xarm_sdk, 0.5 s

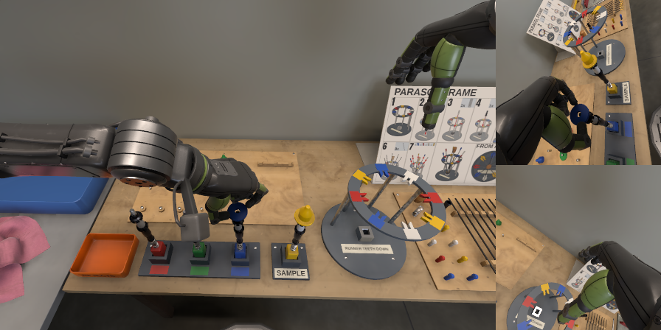R 423 -253 412, 0 0 -100, 100 0 0, 96, tips 15 -12 123, 21 106 124, 4 106 125, -13 107 122, -28 104 102. L 327 18 228, 0 0 -100, -48 88 0, 19, tips 17 -22 107, 17 -69 108, 6 -44 67, -10 -42 59, -22 -41 54. Base. Head 0 49. Camera 100 -1 619, 66 0 -75, 0 -100 0
right.set_servo_cartesian([422.7, -253.0, 411.7, -179.9, -0.1, 89.9])
right.set_gripper_position(850)
right.move_thumb(14.9, -12.0, 123.1)
right.move_index(21.1, 105.7, 124.2)
right.move_middle(3.9, 106.3, 125.3)
right.move_ring(-12.6, 106.7, 121.6)
right.move_little(-28.2, 104.4, 102.2)
left.set_servo_cartesian([327.2, 17.6, 227.6, -179.9, -0.2, -151.3])
left.set_gripper_position(169)
left.move_thumb(16.8, -22.4, 107.2)
left.move_index(16.9, -69.3, 107.8)
left.move_middle(6.1, -43.7, 66.6)
left.move_ring(-10.1, -41.7, 59.2)
left.move_little(-21.8, -40.8, 54.0)
base.move(0.0, 0.0, 0.0)
head.move(-0.1, 48.7)

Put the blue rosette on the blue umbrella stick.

right.set_servo_cartesian([422.6, -253.1, 411.8, -179.9, 0.0, 89.9])
left.set_servo_cartesian([327.2, 17.9, 214.1, -179.9, -0.2, -151.3])
left.set_gripper_position(39)
left.move_thumb(16.2, -24.5, 106.0)
left.move_index(17.1, -65.3, 106.1)
left.move_middle(6.1, -43.7, 66.7)
left.move_ring(-10.2, -41.7, 59.1)
left.move_little(-21.4, -40.8, 54.2)
